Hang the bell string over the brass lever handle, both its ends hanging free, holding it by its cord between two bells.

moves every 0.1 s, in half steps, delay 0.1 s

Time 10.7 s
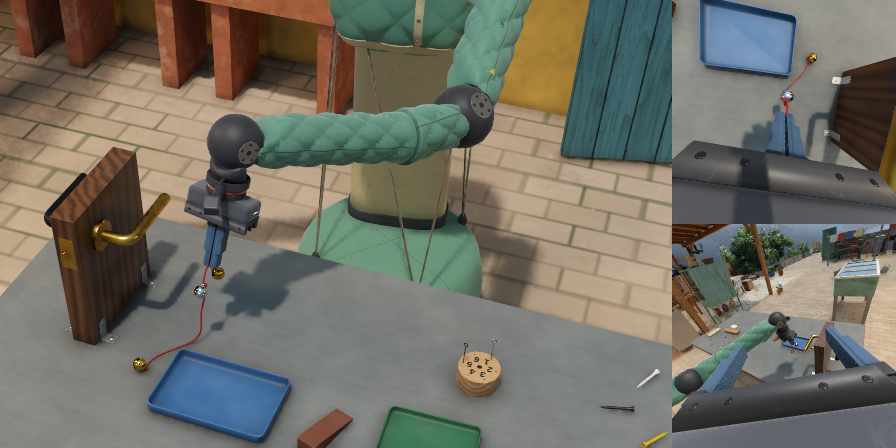C540 R432691665523522405403497475110e353752793 L455784564479594475411492546001e566765651

L442412495484524513500
L446420496485522511500
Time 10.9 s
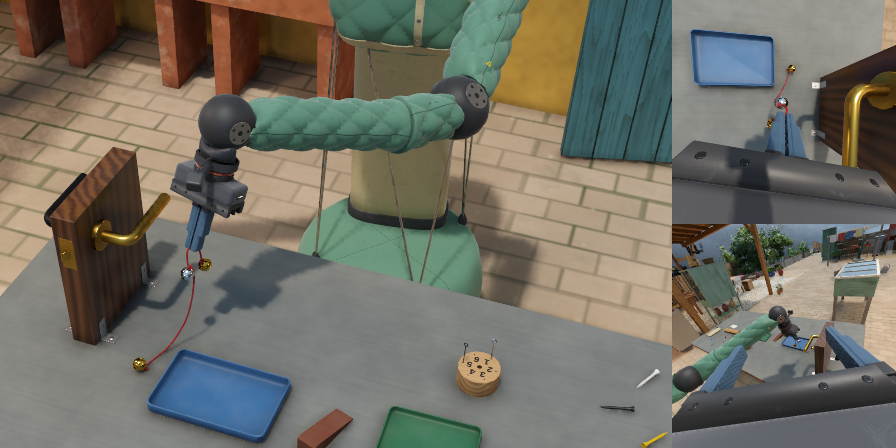C540 R432691665523522405403496475110e353752793 L448775563472592471416491554001e563759650

L456432496487518510500
L469446497488514508500
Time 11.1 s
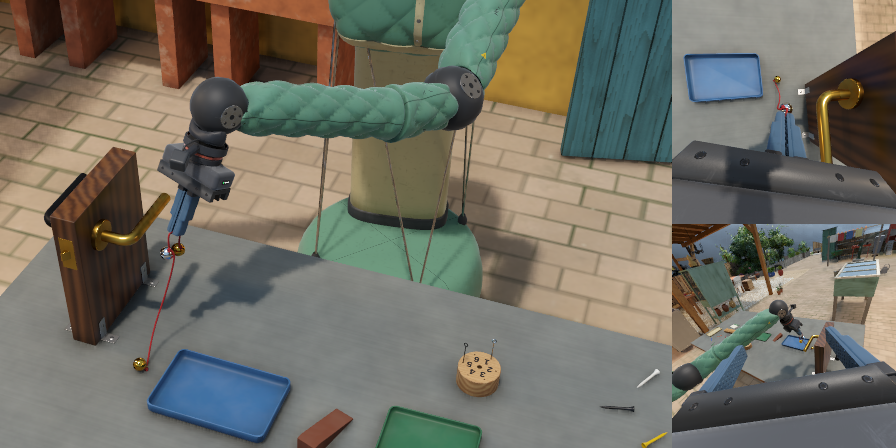C540 R432691665523522405403496475110e353752793 L442766562466589469422491562001e560754650

L479462498493510506500
L487476501496506505500
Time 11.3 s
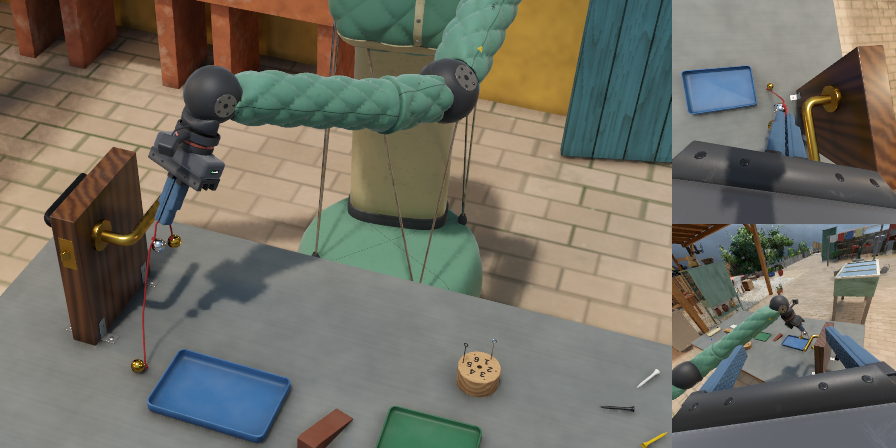C540 R432691665523522405403496475110e353752793 L438761562462587468425492566001e558751650

L495486502
L501492503
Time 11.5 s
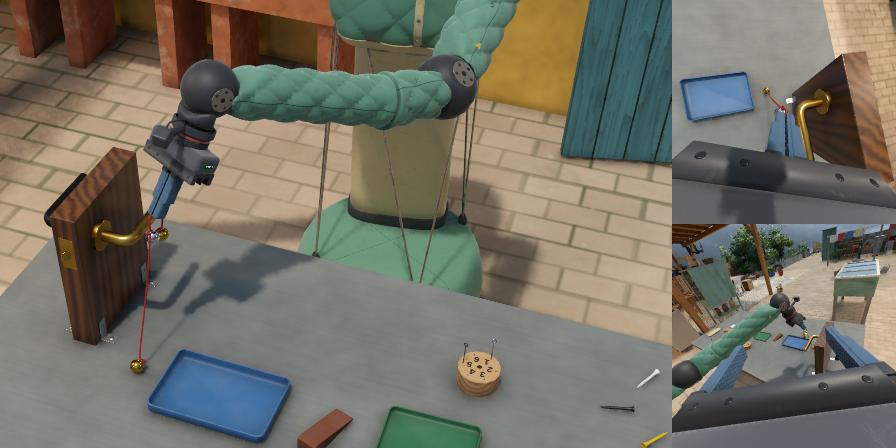C540 R432691665523522405403496475110e353752793 L436759561460586468427491568001e557750651

hold
hold
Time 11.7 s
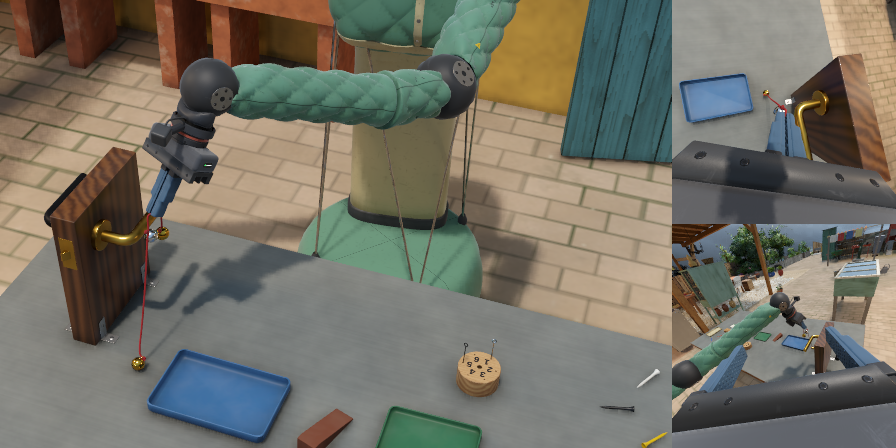C540 R432691665523522405403496475110e353752793 L436758561459585467427491568001e557750651

L506494507e476500508
L508490514500502500500e483502506
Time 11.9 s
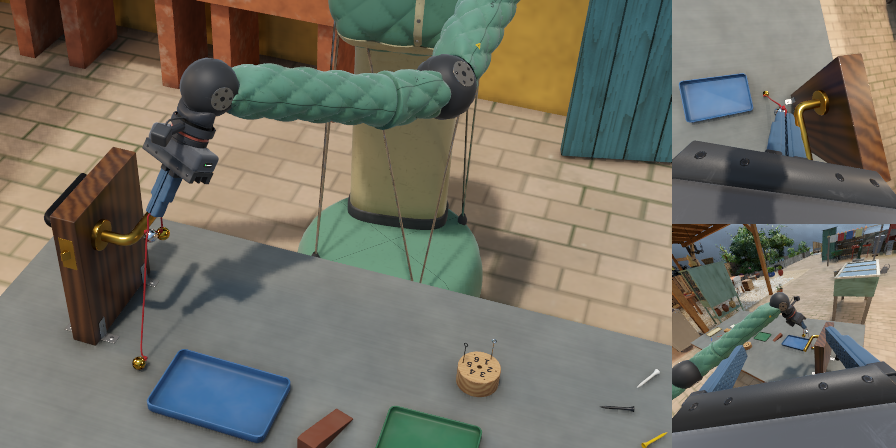C540 R432691665523522405403496475110e353752793 L436758561459585467427491568001e557750651

L510486523
L514480531500504500500
